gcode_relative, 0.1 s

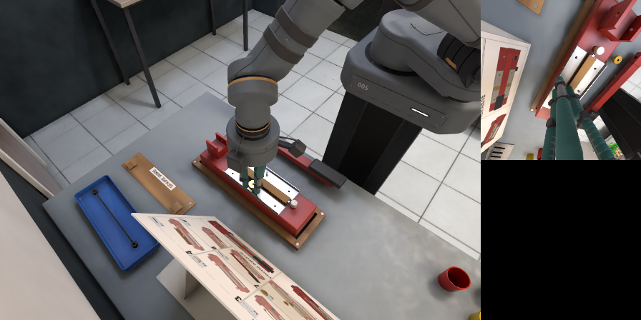R 452 -102 86, -1 0 -100, -32 -95 0, 21. Base. Camera 724 129 665, -42 -42 -80, -68 74 -3

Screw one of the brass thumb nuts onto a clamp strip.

G91 G1 X0.0 Y0.0 Z0.0 A0.1 B-0.3 C-13.1 S12.3
